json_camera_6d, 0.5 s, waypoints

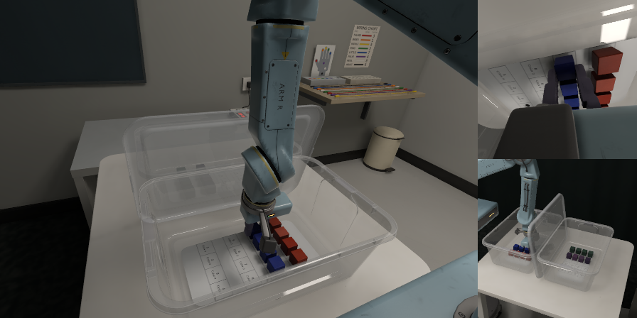R 26 159 557, -13 78 62, 92 -14 36, 25. Base. Camera 441, 6 -87 -49
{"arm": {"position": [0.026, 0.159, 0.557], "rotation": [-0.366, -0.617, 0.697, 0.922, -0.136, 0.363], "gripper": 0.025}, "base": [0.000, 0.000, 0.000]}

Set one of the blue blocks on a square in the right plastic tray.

{"arm": {"position": [0.038, 0.000, 0.468], "rotation": [-0.366, -0.617, 0.697, 0.922, -0.137, 0.363], "gripper": 0.000}, "base": [0.000, 0.000, 0.000]}
